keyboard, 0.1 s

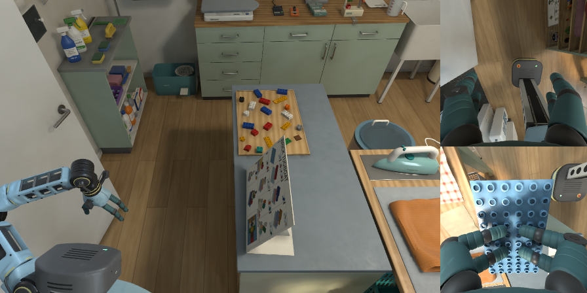R 441 864 91, 0 100 0, -98 0 21, 14, tips 19 -16 109, 19 15 109, -19 15 109, -19 -15 109. L -434 917 522, 0 100 0, 98 0 -21, 112, tips 19 66 131, 19 -66 131, -19 -66 131, -19 66 131. Base. Camera 2037, -2 75 67, 100 3 0

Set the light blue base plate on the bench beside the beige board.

R> w1 x14 L> w1 B 0 13 -0.4
